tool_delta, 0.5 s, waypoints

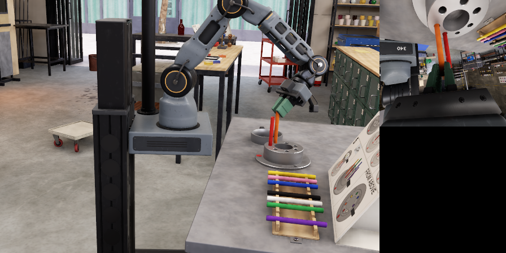R 299 325 1333, -61 71 -35, 50 0 -87, 11. Base. Camera 1330, 1 28 96, 100 -3 0

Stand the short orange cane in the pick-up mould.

R508500508500500500489 B500500500
